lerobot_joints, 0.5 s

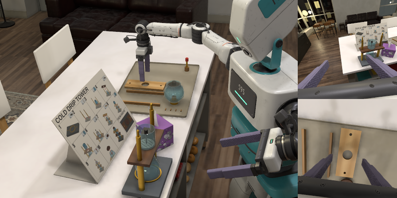R joints 103 84 -106 50 -87 89 -7, 338 -732 76, 0 0 -100, -46 -89 0, 100. L joints 13 52 55 135 -76 99 4, 356 318 349, 74 -52 -42, -58 -82 0, 128. Torso joints 392. Base. Camera 707 1114 1055, -17 -84 -52, -97 23 -4
{"right_j1.pos": 102.9, "right_j2.pos": 84.0, "right_j3.pos": -105.9, "right_j4.pos": 50.1, "right_j5.pos": -86.9, "right_j6.pos": 88.6, "right_j7.pos": -7.1, "right_grip.pos": 78, "left_j1.pos": 13.3, "left_j2.pos": 52.3, "left_j3.pos": 55.4, "left_j4.pos": 135.0, "left_j5.pos": -75.6, "left_j6.pos": 99.2, "left_j7.pos": 3.8, "left_grip.pos": 100, "t1.pos": 391.7, "forward.pos": 0.0, "left.pos": 0.0, "turn_left.pos": 0.0}

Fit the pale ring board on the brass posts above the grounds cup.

{"right_j1.pos": 98.4, "right_j2.pos": 83.6, "right_j3.pos": -107.3, "right_j4.pos": 49.4, "right_j5.pos": -83.4, "right_j6.pos": 83.8, "right_j7.pos": -7.7, "right_grip.pos": 78, "left_j1.pos": 13.3, "left_j2.pos": 52.3, "left_j3.pos": 55.4, "left_j4.pos": 135.0, "left_j5.pos": -75.6, "left_j6.pos": 99.2, "left_j7.pos": 3.8, "left_grip.pos": 100, "t1.pos": 391.7, "forward.pos": 0.0, "left.pos": 0.0, "turn_left.pos": 0.0}
